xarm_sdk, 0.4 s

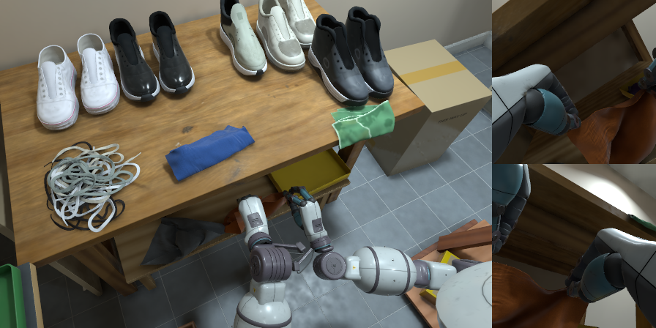R 752 -26 528, 94 4 -33, 33 -23 91, 0, tips 19 49 154, 30 60 154, 5 61 154. L 752 128 550, 53 -5 -85, -84 8 -53, 0, tips 22 -56 153, 24 -75 154, 9 -54 86. Base. Camera 342 344 1495, 50 -25 -83, -43 -90 1
right.set_servo_cartesian([752.0, -25.9, 528.1, 109.8, -13.5, 87.6])
right.set_gripper_position(0)
right.move_thumb(19.0, 48.9, 154.1)
right.move_index(29.6, 60.2, 154.0)
right.move_middle(5.5, 61.4, 154.2)
left.set_servo_cartesian([752.4, 128.0, 549.9, -148.0, -0.1, -95.4])
left.set_gripper_position(0)
left.move_thumb(22.0, -55.9, 152.9)
left.move_index(23.9, -75.1, 154.5)
left.move_middle(8.9, -54.1, 85.7)
base.move(0.0, 0.0, 0.0)

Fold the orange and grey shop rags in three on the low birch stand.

right.set_servo_cartesian([751.8, -26.2, 522.9, 112.7, -10.9, 87.9])
right.move_thumb(22.9, 67.3, 147.5)
right.move_index(29.1, 50.2, 150.4)
right.move_middle(6.1, 57.5, 152.4)
left.set_servo_cartesian([752.0, 138.0, 545.8, -147.3, -0.1, -94.2])
left.move_thumb(20.9, -56.1, 152.9)
left.move_index(24.0, -74.1, 154.2)
left.move_middle(8.9, -54.1, 92.7)
base.move(0.1, 0.0, 0.0)
